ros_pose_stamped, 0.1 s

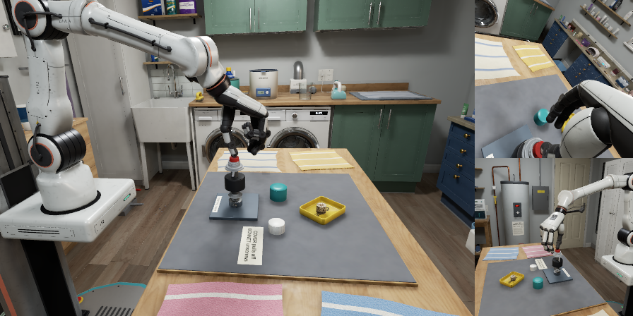R 610 49 1060, -2 -1 -100, 83 55 -2, 38, tips 21 38 176, 33 97 178, 9 97 177, -14 57 94, -30 56 84. Camera 698 -741 1331, -12 93 -35, 99 12 -3
pose: {position: {x: 0.6097, y: 0.0489, z: 1.0596}, orientation: {x: -0.474, y: -0.880, z: 0.009, w: 0.008}}
gripper: {position: 0.0377}
thumb: {thumb_x: 0.0208, thumb_y: 0.0380, thumb_z: 0.1758}
index: {index_x: 0.0335, index_y: 0.0973, index_z: 0.1781}
middle: {middle_x: 0.0090, middle_y: 0.0968, middle_z: 0.1775}
ring: {ring_x: -0.0137, ring_y: 0.0569, ring_z: 0.0936}
little: {little_x: -0.0300, little_y: 0.0555, little_z: 0.0844}

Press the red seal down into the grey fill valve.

pose: {position: {x: 0.6116, y: 0.0497, z: 1.0746}, orientation: {x: -0.473, y: -0.881, z: -0.002, w: 0.002}}
gripper: {position: 0.0397}
thumb: {thumb_x: 0.0211, thumb_y: 0.0367, thumb_z: 0.1776}
index: {index_x: 0.0334, index_y: 0.0974, index_z: 0.1781}
middle: {middle_x: 0.0091, middle_y: 0.0968, middle_z: 0.1775}
ring: {ring_x: -0.0137, ring_y: 0.0568, ring_z: 0.0936}
little: {little_x: -0.0295, little_y: 0.0556, little_z: 0.0846}
